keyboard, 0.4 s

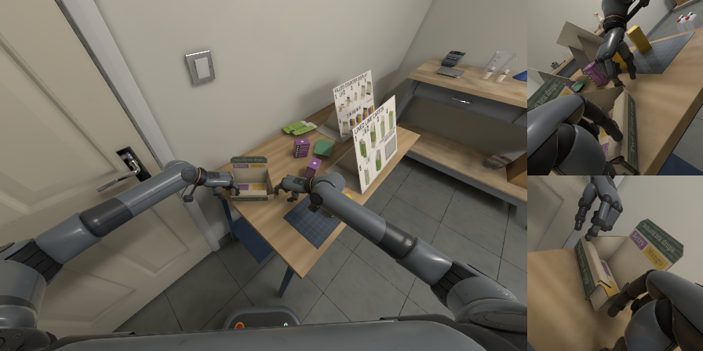R 85 605 429, -21 97 15, -79 -26 55, 23, tips 17 20 124, 26 75 125, 6 43 74, -13 40 67. L -138 581 417, 17 98 7, -92 18 -35, 24, tips 16 -18 124, 26 -74 125, 6 -44 75, -13 -41 67. Base. Camera 638, 0 75 67, 100 0 0

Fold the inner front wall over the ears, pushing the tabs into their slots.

R> a6 r1 w1 x18 thumb 1 16 -3 index -2 -16 -4 middle 0 0 -2 ring 0 0 -3
